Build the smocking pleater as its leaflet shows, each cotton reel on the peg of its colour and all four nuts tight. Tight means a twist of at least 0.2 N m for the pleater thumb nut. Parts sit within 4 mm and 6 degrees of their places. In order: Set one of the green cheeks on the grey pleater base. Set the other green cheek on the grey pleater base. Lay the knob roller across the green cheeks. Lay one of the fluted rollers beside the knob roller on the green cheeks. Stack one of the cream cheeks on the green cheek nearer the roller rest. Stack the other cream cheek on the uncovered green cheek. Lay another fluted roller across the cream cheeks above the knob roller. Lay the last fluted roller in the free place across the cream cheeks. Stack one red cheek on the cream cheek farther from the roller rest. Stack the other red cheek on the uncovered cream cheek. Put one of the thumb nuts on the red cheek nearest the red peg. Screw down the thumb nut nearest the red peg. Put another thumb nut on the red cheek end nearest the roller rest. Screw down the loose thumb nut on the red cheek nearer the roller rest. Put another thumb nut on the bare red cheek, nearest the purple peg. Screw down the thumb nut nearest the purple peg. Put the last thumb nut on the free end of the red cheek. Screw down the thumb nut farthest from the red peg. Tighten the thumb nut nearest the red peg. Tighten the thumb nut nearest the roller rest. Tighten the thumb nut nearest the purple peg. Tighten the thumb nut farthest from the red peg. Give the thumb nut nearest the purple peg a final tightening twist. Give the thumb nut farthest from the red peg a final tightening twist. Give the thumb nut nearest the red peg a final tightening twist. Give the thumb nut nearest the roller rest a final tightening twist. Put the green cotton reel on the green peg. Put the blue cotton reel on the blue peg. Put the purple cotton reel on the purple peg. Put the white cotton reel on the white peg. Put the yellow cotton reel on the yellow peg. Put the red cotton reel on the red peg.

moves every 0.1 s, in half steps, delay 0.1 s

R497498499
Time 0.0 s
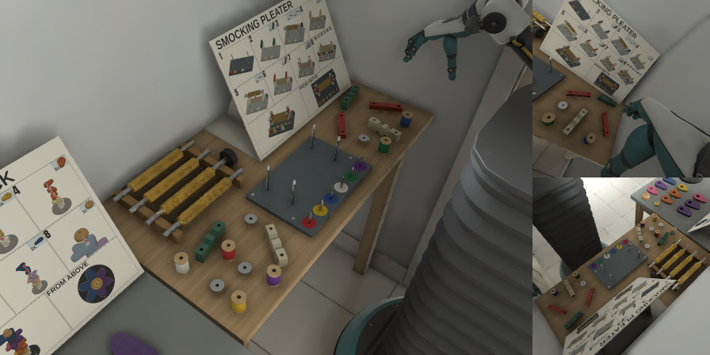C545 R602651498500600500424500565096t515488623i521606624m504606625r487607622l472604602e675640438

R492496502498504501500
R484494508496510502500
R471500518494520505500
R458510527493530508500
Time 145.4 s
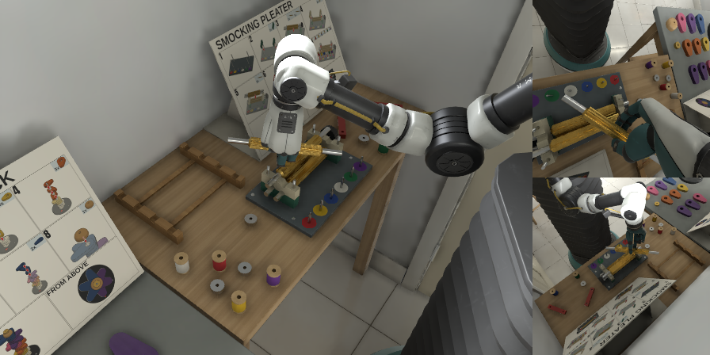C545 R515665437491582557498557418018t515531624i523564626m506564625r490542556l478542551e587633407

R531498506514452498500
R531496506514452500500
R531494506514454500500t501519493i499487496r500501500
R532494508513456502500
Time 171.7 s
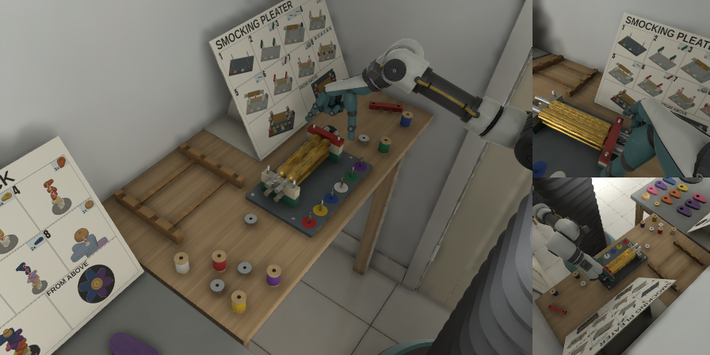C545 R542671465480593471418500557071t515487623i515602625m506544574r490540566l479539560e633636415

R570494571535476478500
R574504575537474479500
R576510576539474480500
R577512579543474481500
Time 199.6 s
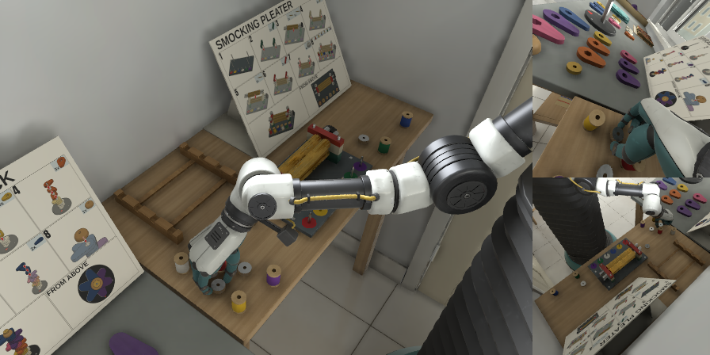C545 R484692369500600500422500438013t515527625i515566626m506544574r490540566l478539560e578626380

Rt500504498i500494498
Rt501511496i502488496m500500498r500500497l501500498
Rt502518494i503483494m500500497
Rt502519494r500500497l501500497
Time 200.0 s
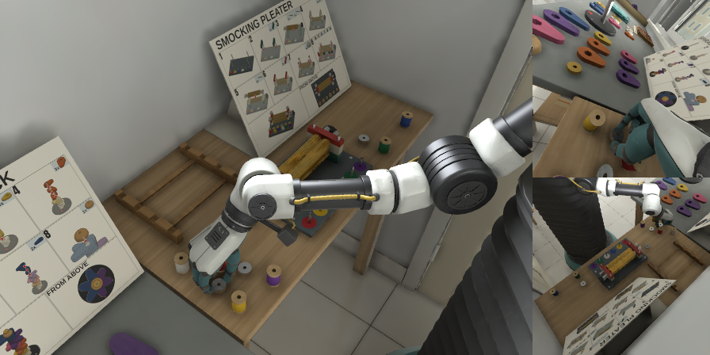C545 R484692369500600500422500438011t515527624i515564625m506544573r490540565l479539559e578626380

Rm500500497r500500497
Ri502483494m500500497r500500497l501500497
Rt501517495m500500497r500500497
hold
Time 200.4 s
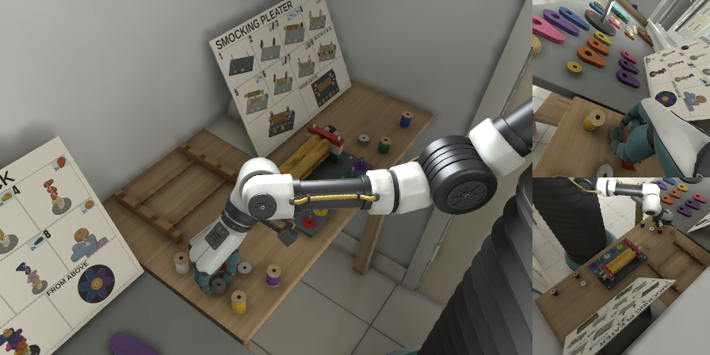C545 R484692369500600500422500438011t515528624i515564625m506544569r490540561l479539556e578626380

Rm500500497r500500497l500500498
hold
R503488500
R504470502t502517495m500500497r499501498l500501498
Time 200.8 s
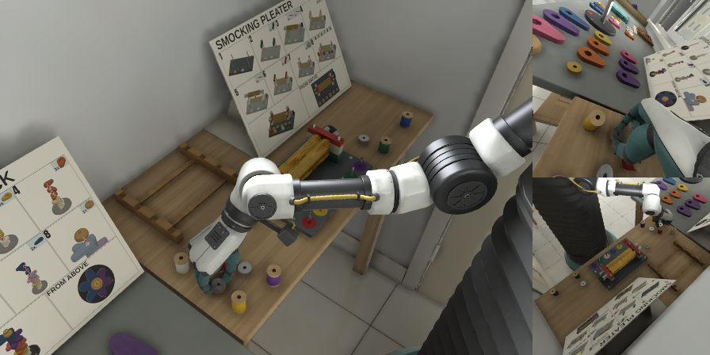C545 R484692369500600500422500438011t515528624i515564625m507544566r491540558l479540553e578626380

R512450513
R525434534
R538430559
R549436573m500501499r500502499l500501499
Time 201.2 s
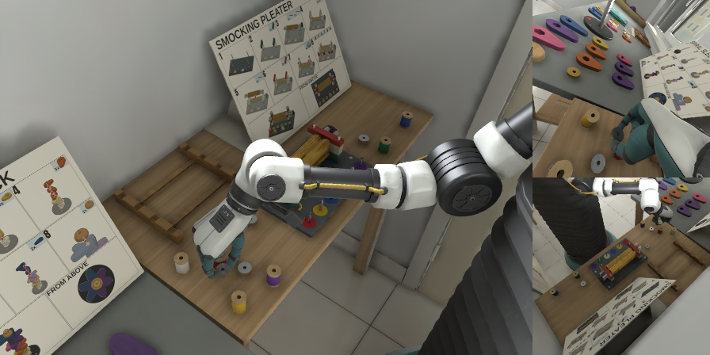C545 R487682374500600500422500438011t515528624i515564625m507544564r490541557l479541552e582629382

R553446582
R556454586
R557458587
R560464588
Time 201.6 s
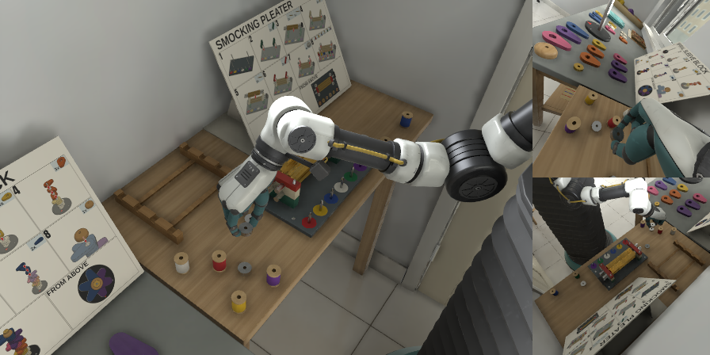C545 R497672391499600500422499438011t515528624i515564625m507545563r490542556l478542551e591634394

R561466589
R559468591
R558472589
R554478584
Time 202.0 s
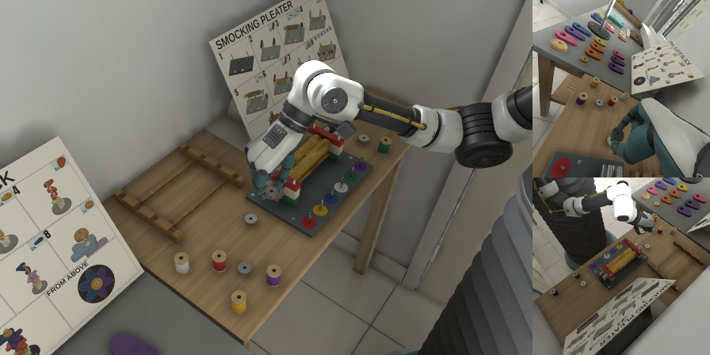C545 R509666409499600500422500438011t515528624i515564625m507545563r490542556l478542551e602635414

R547488570
R535498551
R523508531
R511512514
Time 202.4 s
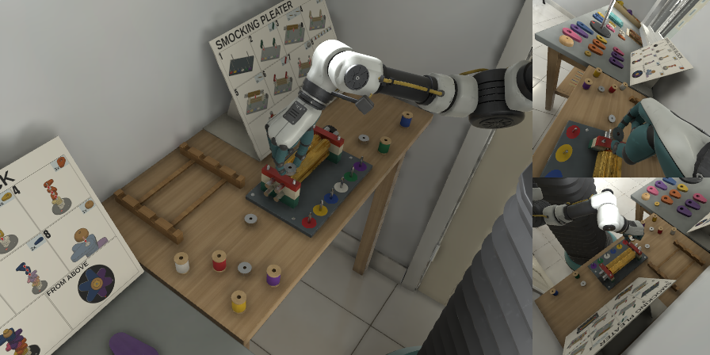C545 R517665422500600500422500438011t515528624i515564625m507545563r490542556l478542551e612628433

R504508505
R500504500
hold
hold
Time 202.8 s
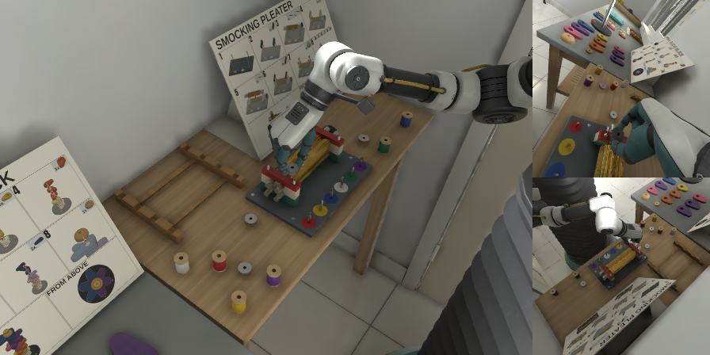C545 R518667423500600500422500438011t515528624i515564625m507545563r490542556l478542551e614627436

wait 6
R502496496
hold
hold
hold
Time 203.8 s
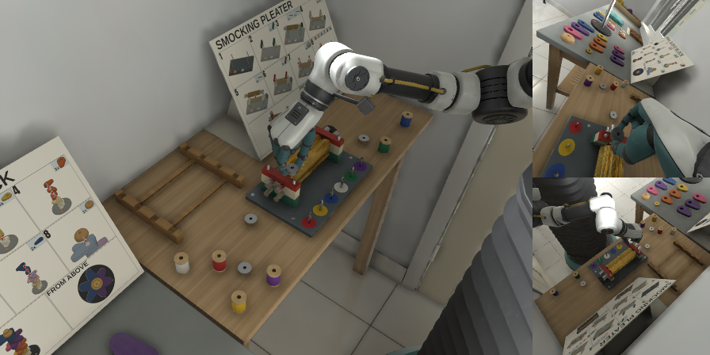C545 R518666423500600500422500438011t515528624i515564625m507545563r490542556l478542551e614627435

R500498497
R502500496
R504504492
R506504491
R507504490
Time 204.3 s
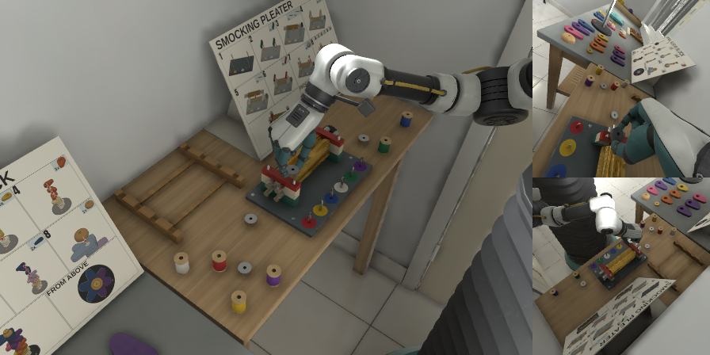C545 R518667422500600500422500438011t515528624i515564625m507545563r490542556l478542551e614628435

R507504492
R507506492
R505508494
R502508496
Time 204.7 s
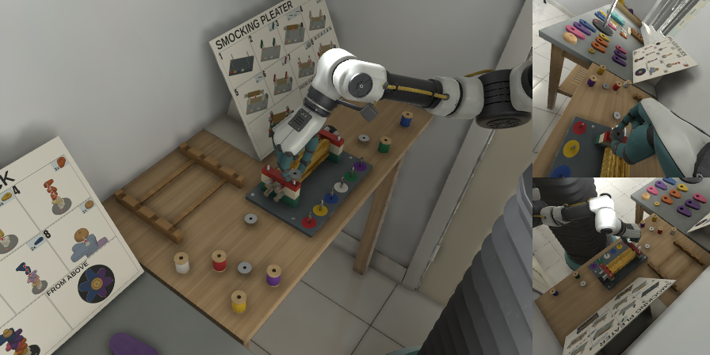C545 R519669421500600500422500438011t515528624i515564625m507545563r490542556l478542551e616629434

R500510497
R500508497
R500504497
hold
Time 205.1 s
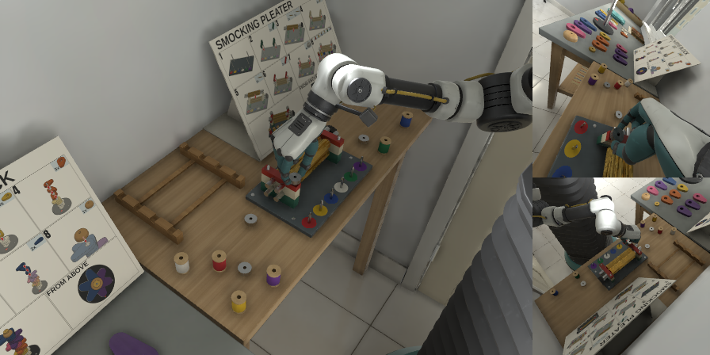C545 R519671421500600500422500438011t514528624i515563625m507545563r490542556l478542551e616630433

hold
Rt501508498i501493498m500500501r500500501l500500501
Rt500496500i500504500m500500502r500499502l500499502
Rt498496500i502504500m500500503r500499503
Rt493498500i507503500l501499502
Rt488502500i512498500m500500502r500500502
